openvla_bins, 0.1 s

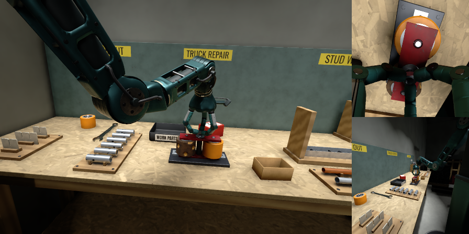R 90 63 629, -4 96 28, -35 25 -90, 14, tips 0 -16 135, 12 7 136, -13 8 136. Base. Camera 335, 4 -96 -28

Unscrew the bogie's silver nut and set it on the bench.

128 128 128 129 98 119 0 128 128 128 128 128 128 128 128 128 128 128 128
